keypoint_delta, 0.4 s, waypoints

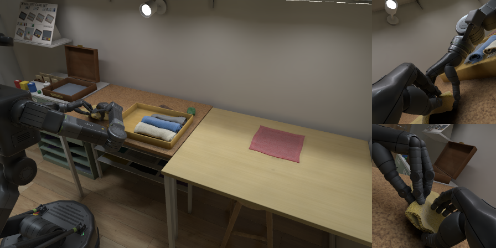R -552 822 1397, -45 85 27, -41 -46 79, 48, tips 16 16 125, 21 79 125, 4 80 125, -12 79 122, -27 82 109. L -588 780 1363, 64 72 26, -64 69 -32, 0, tips 15 -37 126, 21 -53 126, 5 -51 127, -13 -47 122, -28 -49 109. Base. Camera 1602, 0 54 84, 100 1 0

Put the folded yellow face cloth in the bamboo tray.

R501505500493493512504506490t499507499i500492500m500492500r500491500l500493500 L500500500t502478492i499512495m500508496r500499500l500500500
